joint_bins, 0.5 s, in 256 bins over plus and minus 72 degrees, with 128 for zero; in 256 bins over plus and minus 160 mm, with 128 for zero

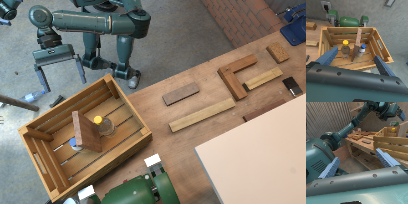R joints 50 34 -10 110 -55 85 -30, 375 -110 317, -19 97 -18, 98 19 0, 110. L joints 110 35 -82 92 -130 105 79, 591 249 330, 67 47 -58, 58 -82 0, 110. Torso joints 365. Camera 745 623 924, -31 -13 -94, -34 94 -1

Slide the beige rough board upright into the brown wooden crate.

128 128 128 128 128 128 128 255 131 128 125 128 131 128 129 255 127
